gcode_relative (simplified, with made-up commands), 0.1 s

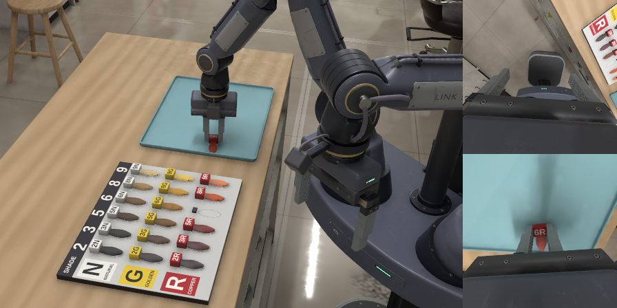R 209 -494 862, 0 0 -100, -79 61 0, 23. L 432 109 1153, 0 0 -100, 0 -100 0, 110. Camera 952 540 1748, -49 -63 -59, -80 59 3

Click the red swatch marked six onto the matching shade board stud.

T1 G91 G1 X0.0 Y-0.2 Z4.5 A0.0 B0.0 C0.0 S0.0
